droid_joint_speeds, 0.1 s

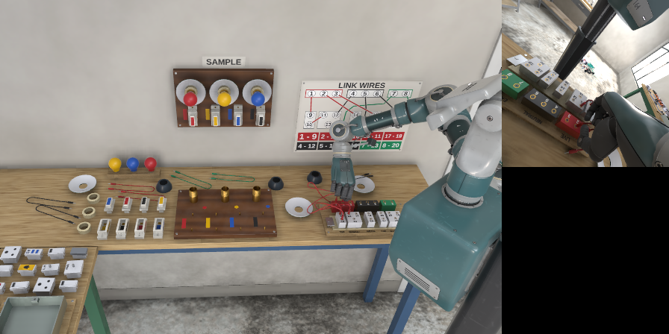R joints 96 45 -126 85 -42 76 55, 454 -191 919, -2 7 -100, -81 59 5, 1, tips 18 36 106, 18 59 108, 7 44 75, -10 40 66, -21 39 59. Torso joints 754. Base. Camera -174 769 1916, 59 -51 -63, -63 -77 3

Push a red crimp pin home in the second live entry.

[0.00, 0.00, 0.00, 0.00, 0.00, 0.00, 0.00, 0.99, 0.000, 0.000, 0.000, 0.000, 0.000, 0.000, 0.000, 0.000, 0.000, 0.000, 0.000, 0.000, 0.000, 0.000, 0.000, 0.000, 0.000, 0.000, 0.00]
